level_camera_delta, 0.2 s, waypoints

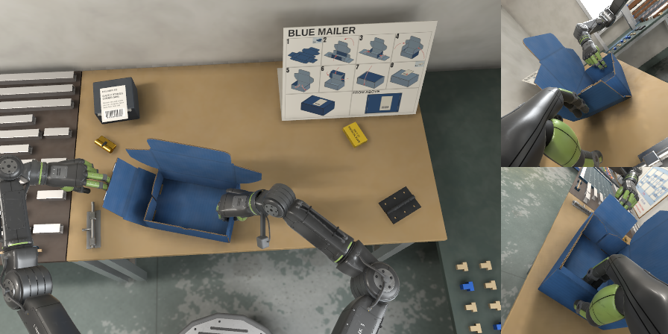R -55 1237 315, -8 100 2, -98 -8 17, 4, tips 15 35 124, 23 54 125, 5 54 125, -10 44 56, -22 42 51. L -426 1201 388, 44 90 2, -90 44 -5, 62, tips 15 -8 124, 24 -85 125, 6 -85 125, -10 -40 66, -21 -39 60. Base. Camera 1290, 0 94 35, 100 0 0

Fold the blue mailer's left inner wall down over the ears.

R502510499499500499496t502520492i499491496m500492497r500500500l500500500 L525480495500500499501t500500500i500500500m500500500r500500500l500500500 B500500500
